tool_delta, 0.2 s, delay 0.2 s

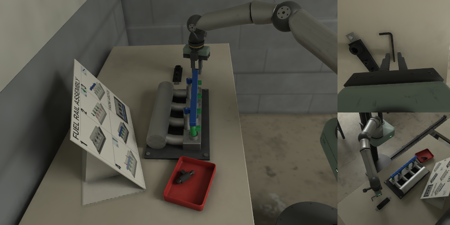R 76 698 1147, 0 100 0, 93 0 -37, 21. Camera 729, -5 63 77, 100 8 0

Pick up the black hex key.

R501498514500500500500
